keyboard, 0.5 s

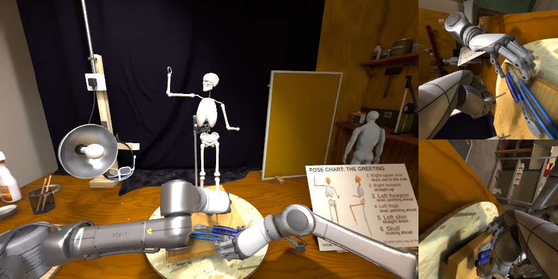R 73 466 453, -44 53 72, -76 21 -62, 75, tips 11 4 134, 25 94 136, 1 95 134, -12 100 132. L 22 386 506, -5 66 75, -100 2 -8, 0, tips 19 -50 132, 26 -57 136, 7 -49 132, -11 -48 129. Base. Head 0 15. Camera 542, 0 26 97, 100 0 0

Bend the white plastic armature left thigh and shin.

R> f1 s1 z9 index -1 5 1 middle 3 2 0 L> d14 r2 w6 ring 0 2 -1
